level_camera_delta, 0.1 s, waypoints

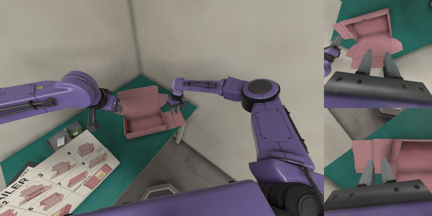R 79 614 451, -5 99 -13, -89 -10 -45, 20. L -197 394 306, 8 91 42, -98 0 18, 30. Base. Head -9 52. Camera 1535, 0 79 62, 100 0 0

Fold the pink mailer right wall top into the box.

R582545545512520495500 L500500500500500500500 B500500500 E502500
